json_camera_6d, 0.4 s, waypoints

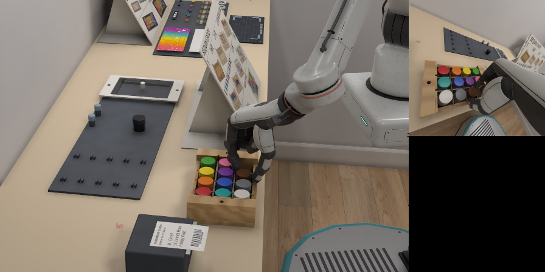R 93 73 1518, -8 87 50, -72 -39 57, 21, tips 21 36 176, 21 96 179, 9 62 96, -14 58 86, -30 57 77. Base. Camera 859, 2 -87 -49
{"arm": {"position": [0.093, 0.073, 1.518], "rotation": [-0.687, 0.315, -0.654, -0.722, -0.390, 0.571], "gripper": 0.021, "thumb": [0.021, 0.036, 0.176], "index": [0.021, 0.096, 0.179], "middle": [0.009, 0.062, 0.096], "ring": [-0.014, 0.058, 0.086], "little": [-0.030, 0.057, 0.077]}, "base": [0.000, 0.000, 0.000]}

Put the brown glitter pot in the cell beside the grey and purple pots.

{"arm": {"position": [0.094, 0.066, 1.514], "rotation": [-0.687, 0.316, -0.654, -0.722, -0.391, 0.570], "gripper": 0.025, "thumb": [0.021, 0.033, 0.176], "index": [0.020, 0.096, 0.179], "middle": [0.009, 0.062, 0.096], "ring": [-0.014, 0.058, 0.086], "little": [-0.030, 0.057, 0.077]}, "base": [0.000, 0.000, 0.000]}
